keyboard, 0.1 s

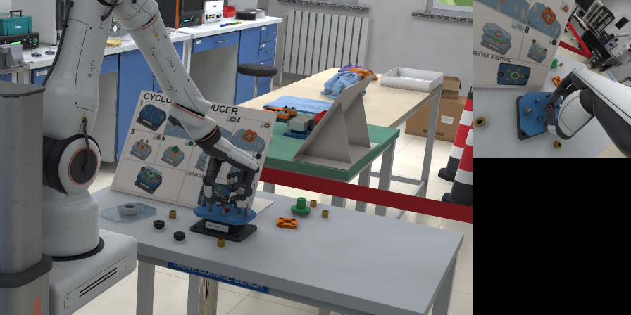R 27 648 1850, 0 100 -1, 87 0 49, 7, tips 24 45 155, 26 83 157, 9 63 92, -14 60 82, -31 58 74. Base. Camera 1565, 2 27 96, 100 -7 0

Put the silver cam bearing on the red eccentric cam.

> f3 x7
